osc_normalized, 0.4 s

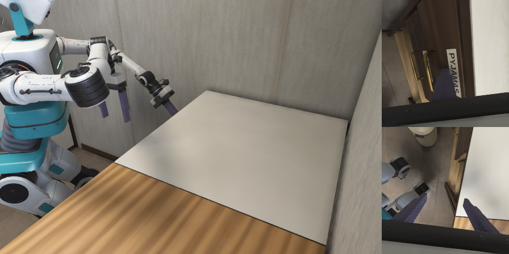R 328 -160 912, 6 -6 -100, 70 -71 8, 100. L 625 65 730, 50 -50 -71, 50 -50 71, 0. Base. Camera 353 -1137 1417, 23 83 -51, 96 -27 -1

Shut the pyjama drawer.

[0.000, 0.000, 0.000, 0.000, 0.000, 0.000, -0.56, 0.041, -0.040, 0.000, 0.000, 0.000, 0.000, 1.00, 0.000, 0.000, 0.000]
